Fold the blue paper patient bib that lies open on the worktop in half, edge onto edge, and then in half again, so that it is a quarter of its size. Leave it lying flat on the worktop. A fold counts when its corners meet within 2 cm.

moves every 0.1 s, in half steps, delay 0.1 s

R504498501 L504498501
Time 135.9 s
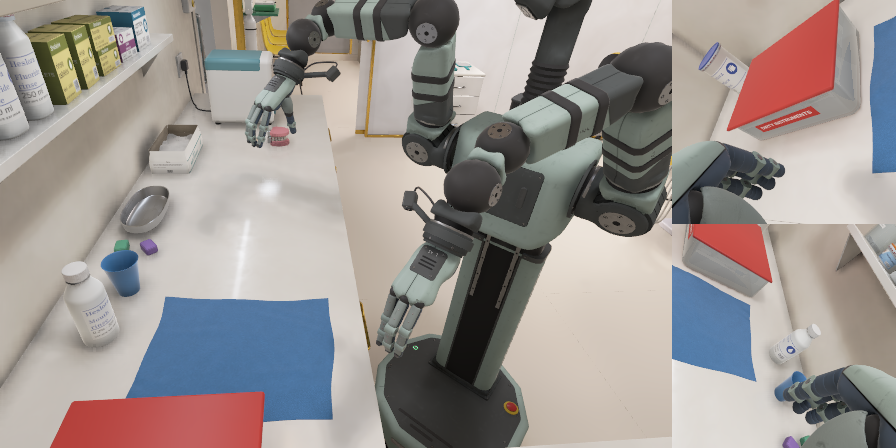C534 R473582454501600500435501424081t513490603i518589604m503590605r489590602e547525461 L529604349499600500564501577081t513510603i518411604m503411605r489410602e608531396

Lm500501500
Li498500500m500516499r500509501
Li496500500m500537488r500536496
Li496500500m501547468r502554473
Li497500500m502535463r502544457
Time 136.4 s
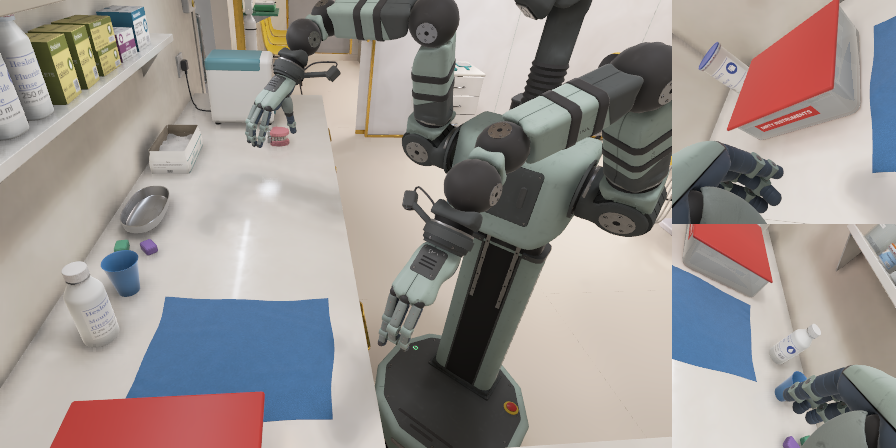C534 R473582454501600500435501424081t513490603i518589604m503590605r489590602e547525461 L529604349500600500564501577073t513510603i515411604m503438599r489434602e608531396

Lr502521462
hold
Lm500501494
Lm500500496r500499496
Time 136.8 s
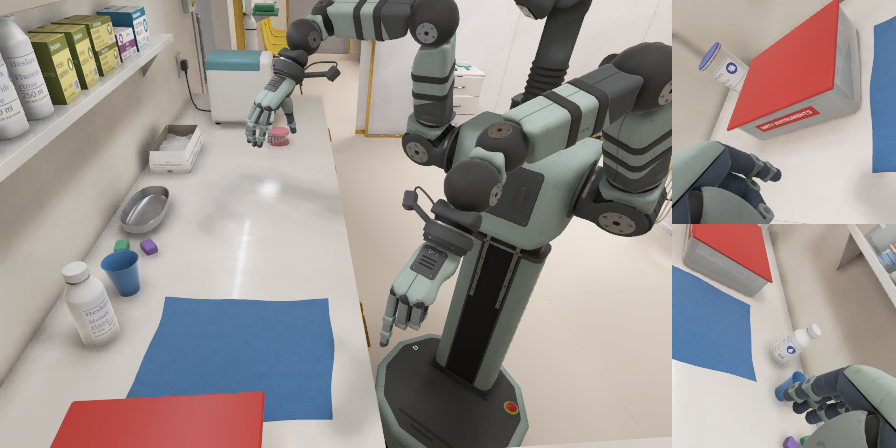C534 R473582454501600500435501424081t513490603i518589604m503590605r489590602e547525461 L529604349500600500564501577061t513511603i513411604m505463566r491467559e608531396

Rm500499500 Lm500500497
Ri498500500m500484499r500491501
Ri496500500m500463488r500464495 Lr500500499
Ri496500500m501453468r502446473
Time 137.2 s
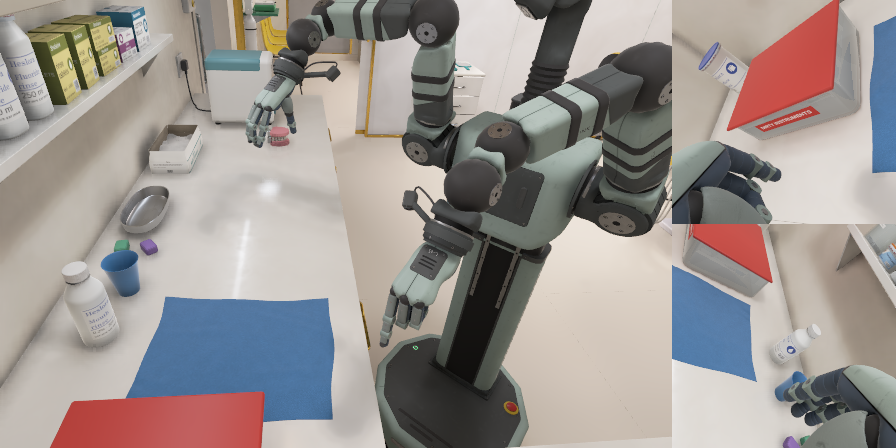C534 R473582454501600500435501424081t513490603i517589604m503580605r489584603e547525461 L529604349500600500564501577061t513511603i513411604m505463563r491466556e608531396

Ri497500500m502465463r502457456
Rr502480461
Rr501497479
Rm500498494
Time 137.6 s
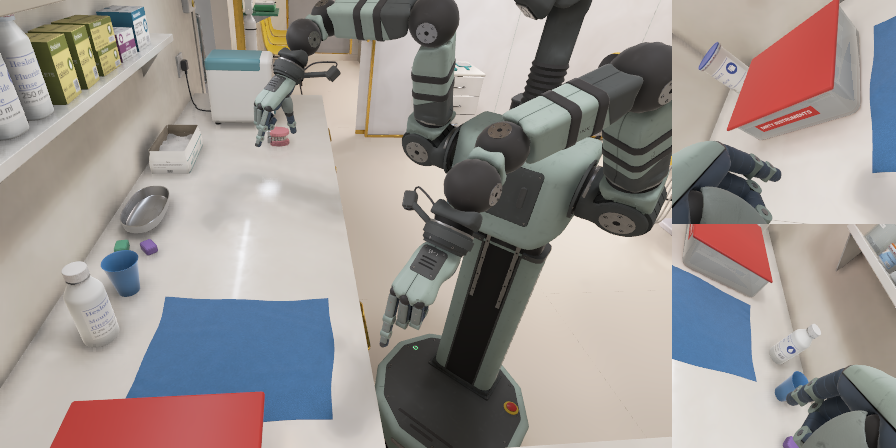C534 R473582454501600500435501424061t513490603i513589604m505537568r491533560e547525461 L529604349500600500564501577061t513511603i513411604m505464563r491467556e608531396

Rm500500495r500500497
Rm500500497e504496509
Re512490524
Re517486538
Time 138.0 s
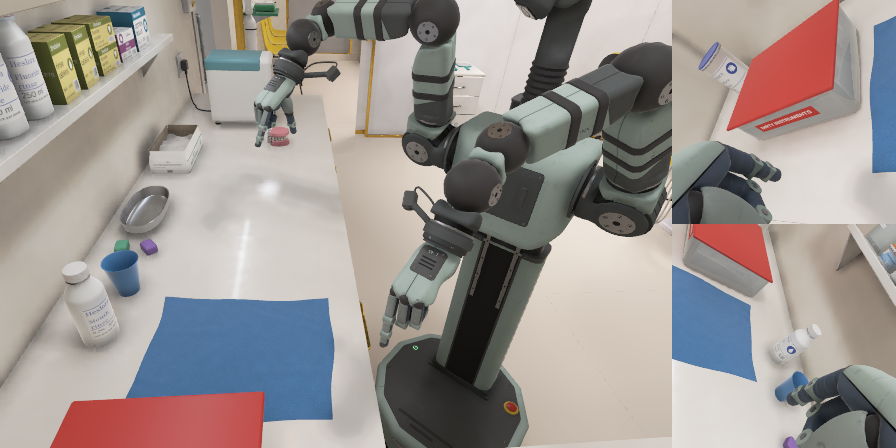C534 R473582454501600500435501424061t513489603i513589604m505536563r492533556e548525461 L529604349500600500564501577061t513511603i513411604m505464563r491467556e608531396

Re516486541
R507506481499502502500t500504501i500497501e516492517 L504498499t500496501i500503501
R510522453500506500500t500505501i500496501 L509500496500502500500t500493501i500507501
R513532429500510500500t500504501 L513502491500504500500t500490501i500510501
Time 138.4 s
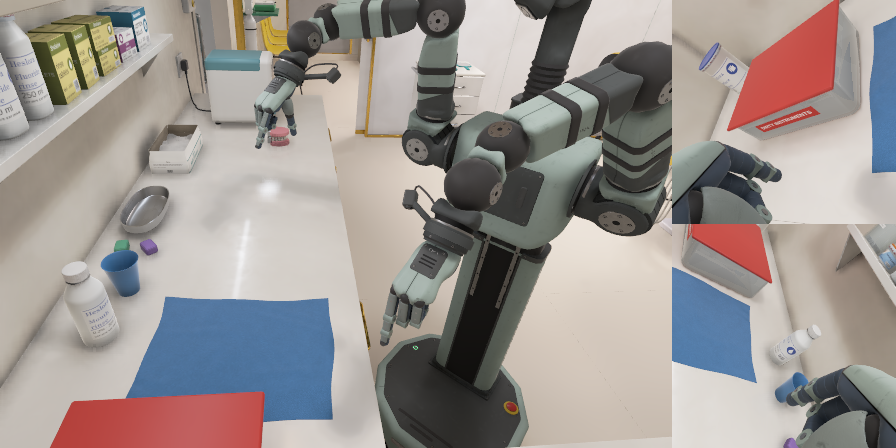C534 R473583452501600500435500424058t513491604i513587604m505536563r492533556e552522468 L529604350500600499564501577058t513508604i513413604m505464563r491467556e608531396

R516538417500510500500t500505501i500495501 L513502489502504501500t500490500i500510500
R518540418500510500500t500506501i500494501m500500499 L515502491501504502500t500489500i500510500
R518542418500512500500t500515502i500485502m500500498r500501498 L516500494499504502500t500495500i500506500
R514532438t500501500i500499500m500501500r500501500e515518460 L516500496500504500500t500495500i500505500
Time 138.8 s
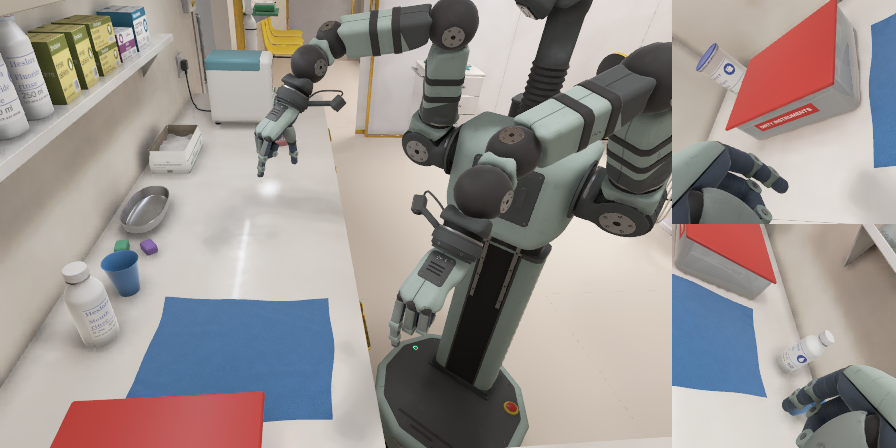C534 R475592435501600500429501429048t513498605i513580606m505536562r491533556e555525457 L532605347499600500566501575038t513496604i513426605m505464563r491467556e610531394

R508514469499504502500t500505500i500495500m500500499r500500499e506508485 L514502493500504500500t500495500i500504500m500500499
Rt500512500i500488500m500500498r500500498 L511502497t500489500i500510500m500500498r500500498
Rt500498500i500501500m500500501r500500501 Lt500499500i499500500m500500499r500499500
Rt500492499i500509499 Lm500500501
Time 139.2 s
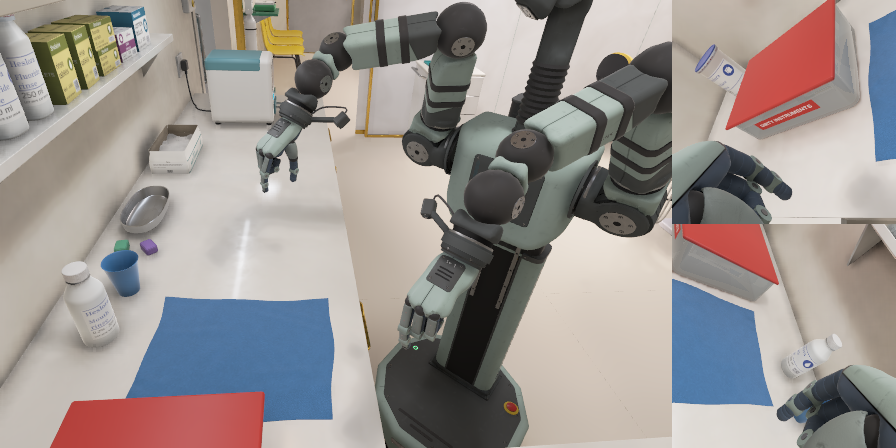C534 R477595428501600500427501432032t513509606i513569607m505537560r491534554e558528452 L534605346499600500568501573027t513488605i513434605m505463561r491466555e612530393

Lm500500501r500500501
Li500498500
hold
hold
R505498503 L504498501
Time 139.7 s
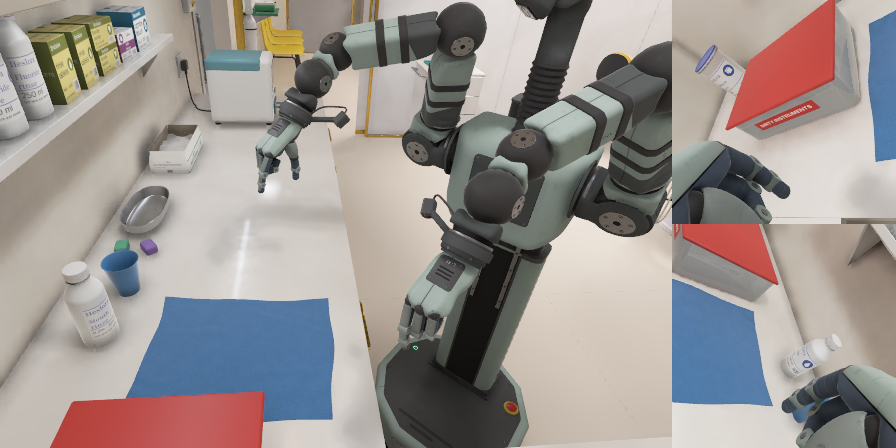C534 R477595428501600500427501432048t513498605i513581606m505537563r491534556e558528452 L534605346499600500568501573033t513492604i512429605m505464562r491466556e612530393

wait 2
L504498501
R502498501
hold
Re497490520
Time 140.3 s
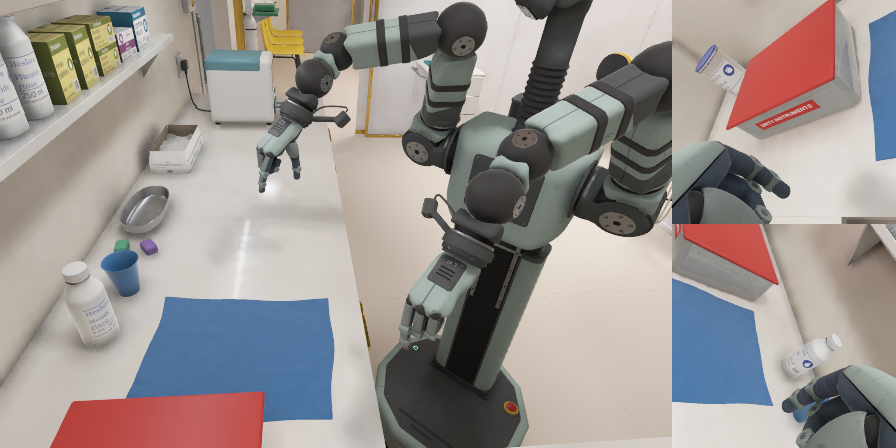C534 R477595429501600500427501432049t513498605i513581606m505537563r491534556e558527452 L534605346499600500568501573033t513492604i512429605m505464562r491466556e612530393

Re496482538
Re494480546
R503500497e494486538
R508512471500504500500e495496511 L504500499500502500500
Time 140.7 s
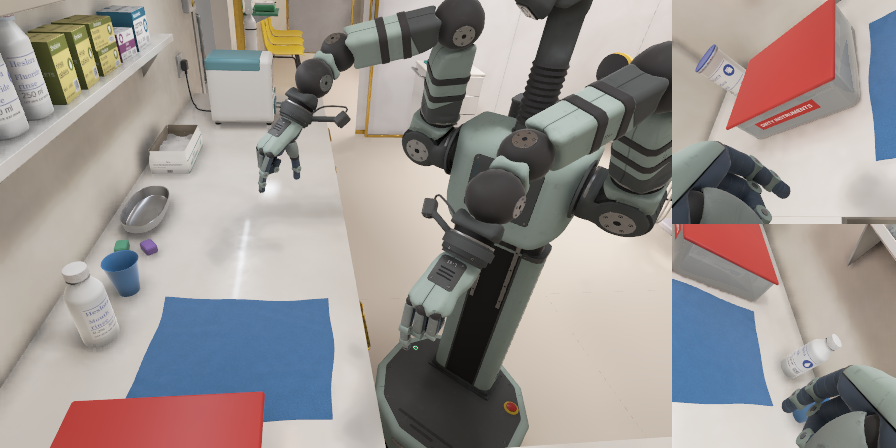C534 R477595429501600500427501432049t513498605i513581606m505537563r491534556e558524459 L534605346499600500568501573033t513492604i512429605m505464562r491466556e612530393

R511526443500508500500e497508479 L510500494
R514536423500510500500 L513502491502504501500
R515540419500510500500 L513502491
R517542420500510500500e493518463 L512504493500502500500
